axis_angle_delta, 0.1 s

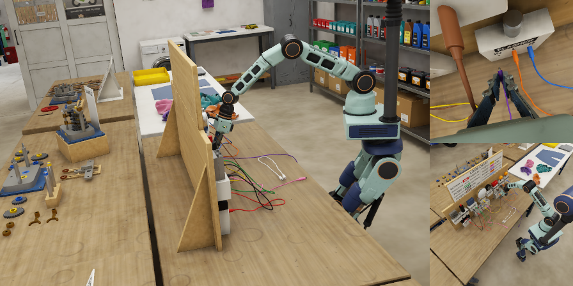R 705 154 69, 35 15 -93, 38 -92 0, 10. Base. Camera 230 2095 855, 22 -91 -34, -98 -20 -10

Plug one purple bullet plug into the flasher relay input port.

position: 0.0 0.0 0.0; gripper: 0.0
